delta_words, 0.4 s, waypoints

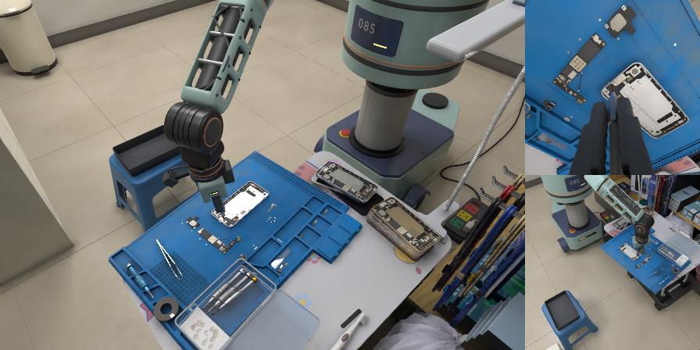R -99 605 489, 9 100 3, -28 0 96, 10. Camera 1083, -1 71 70, 100 1 0

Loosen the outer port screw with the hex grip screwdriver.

R right 2 up 1 near 2 ccw 31 close 10
